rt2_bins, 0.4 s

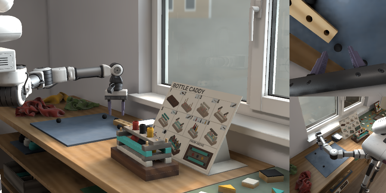R 829 190 58, 0 0 -100, -80 60 0, 54. Base. Camera -252 -1673 538, 55 82 -18, 83 -56 0

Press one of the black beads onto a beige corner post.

0 127 129 111 128 128 128 167 128 128 128
